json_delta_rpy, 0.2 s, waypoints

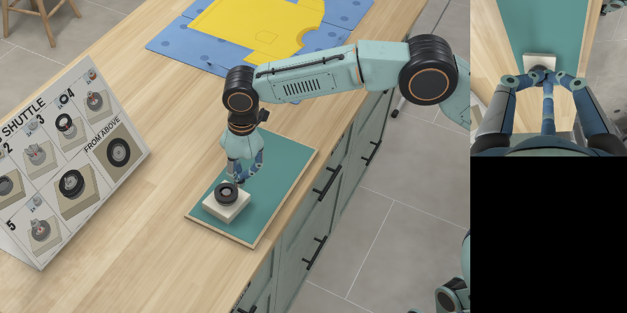R 437 465 114, -1 0 -100, -99 17 1, 5, tips 0 -16 146, 7 3 146, -7 3 146. Base. Camera -265 991 1126, 55 -40 -74, -59 -81 0

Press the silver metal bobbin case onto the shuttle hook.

{"arm": {"position": {"x": 12.4, "y": 24.5, "z": -8.6}, "rotation": {"roll": 0.4, "pitch": -0.4, "yaw": 19.7}, "grip": 0.04, "thumb": {"thumb_x": 0.0, "thumb_y": -0.5, "thumb_z": 0.1}, "index": {"index_x": -14.1, "index_y": -2.3, "index_z": -7.3}, "middle": {"middle_x": 14.7, "middle_y": -1.0, "middle_z": -7.2}}}
